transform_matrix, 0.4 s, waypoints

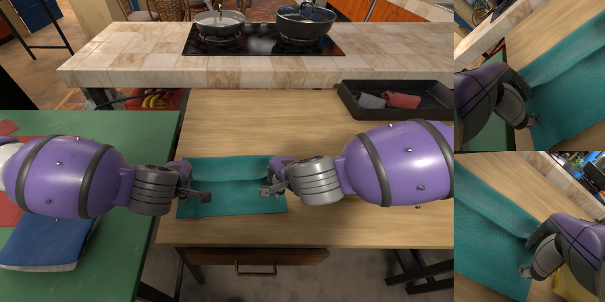R 453 -129 831, 1 0 -100, 100 5 1, 33, tips 15 23 124, 21 71 125, 4 71 125, -13 71 121. L 441 109 831, 2 0 -100, -100 -4 -2, 33, tips 15 -23 124, 21 -71 125, 4 -70 125, -12 -71 122. Base. Head 0 49. Camera 166 0 1305, 66 0 -75, 0 -100 0
right matrix: -0.047 0.999 0.005 0.453 0.999 0.047 -0.005 -0.129 -0.005 0.005 -1.000 0.831; gripper: 0.033; thumb: 0.015 0.023 0.124; index: 0.021 0.071 0.125; middle: 0.004 0.071 0.125; ring: -0.013 0.071 0.121
left matrix: 0.045 -0.999 0.021 0.441 -0.999 -0.044 0.001 0.109 0.000 -0.021 -1.000 0.831; gripper: 0.033; thumb: 0.015 -0.023 0.124; index: 0.021 -0.071 0.125; middle: 0.004 -0.070 0.125; ring: -0.012 -0.071 0.122
base: 0.000 0.000 0.000
head: 0.001 0.850

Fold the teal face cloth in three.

right matrix: -0.046 0.999 0.004 0.419 0.999 0.046 -0.005 -0.130 -0.005 0.004 -1.000 0.851; index: 0.021 0.070 0.125; middle: 0.004 0.070 0.125; ring: -0.012 0.071 0.121
left matrix: 0.044 -0.999 -0.001 0.404 -0.999 -0.044 -0.001 0.107 0.001 0.001 -1.000 0.850; thumb: 0.015 -0.022 0.124; middle: 0.004 -0.071 0.125
head: 0.002 0.849
